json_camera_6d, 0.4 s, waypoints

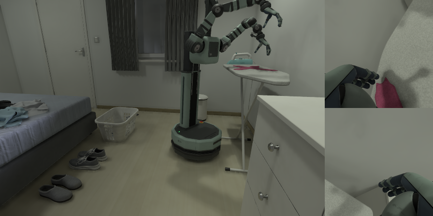R 736 -553 1217, 0 95 32, 66 24 -71, 81, tips 13 -10 103, 18 89 104, 3 90 105, -11 90 102. L 818 -454 1491, -12 90 42, -71 -37 60, 81, tips 13 10 103, 18 -89 104, 3 -89 105, -11 -90 102. Base. Camera 1066, 0 -95 -32
{"right": {"position": [0.736, -0.553, 1.217], "rotation": [0.751, -0.210, 0.626, 0.660, 0.237, -0.712], "gripper": 0.081, "thumb": [0.013, -0.010, 0.103], "index": [0.018, 0.089, 0.104], "middle": [0.003, 0.090, 0.105], "ring": [-0.011, 0.090, 0.102]}, "left": {"position": [0.818, -0.454, 1.491], "rotation": [-0.695, 0.221, -0.684, -0.709, -0.375, 0.598], "gripper": 0.081, "thumb": [0.013, 0.010, 0.103], "index": [0.018, -0.089, 0.104], "middle": [0.003, -0.089, 0.105], "ring": [-0.011, -0.090, 0.102]}, "base": [0.000, 0.000, 0.000]}

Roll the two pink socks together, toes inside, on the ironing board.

{"right": {"position": [0.736, -0.554, 1.218], "rotation": [0.750, -0.211, 0.626, 0.661, 0.237, -0.712], "gripper": 0.081, "thumb": [0.013, -0.010, 0.103], "index": [0.018, 0.089, 0.104], "middle": [0.003, 0.090, 0.105], "ring": [-0.011, 0.090, 0.102]}, "left": {"position": [0.818, -0.455, 1.492], "rotation": [-0.695, 0.210, -0.687, -0.706, -0.382, 0.597], "gripper": 0.081, "thumb": [0.013, 0.010, 0.103], "index": [0.018, -0.089, 0.104], "middle": [0.003, -0.089, 0.105], "ring": [-0.011, -0.090, 0.102]}, "base": [0.000, 0.000, 0.240]}
